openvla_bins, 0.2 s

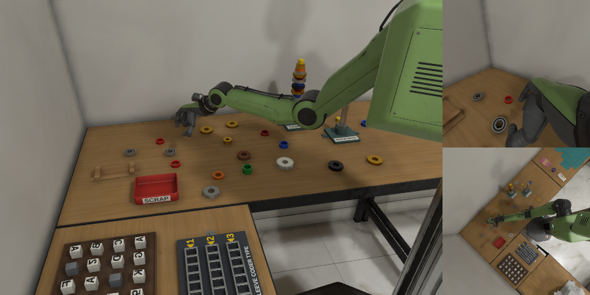R -145 -56 1206, -45 84 29, -45 -49 74, 34, tips 16 14 109, 16 80 110, 6 44 74, -10 40 66. Base. Camera 704, -2 -83 -56

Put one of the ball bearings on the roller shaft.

128 141 137 129 128 128 90 128 128 128 128 128 128 128 128 128 128 128 128 128 128 128
